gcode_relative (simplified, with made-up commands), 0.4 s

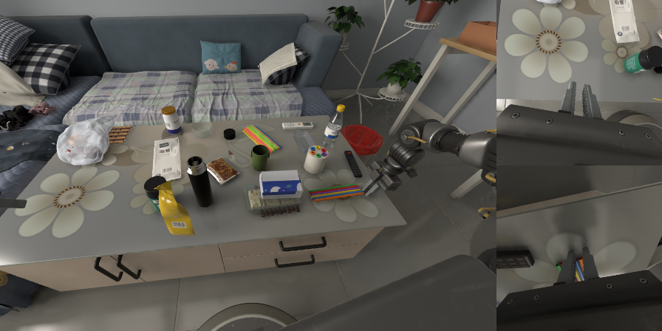R 441 -622 464, 3 21 -98, -99 15 0, 13. L 560 447 685, 47 -18 -87, -35 -94 0, 14. Base. Camera 128 -24 1098, 67 -21 -71, -30 -95 0

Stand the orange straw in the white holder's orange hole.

T1 G91 G1 X-2.8 Y5.2 Z0.1 A0.0 B0.0 C-0.5 S13.4
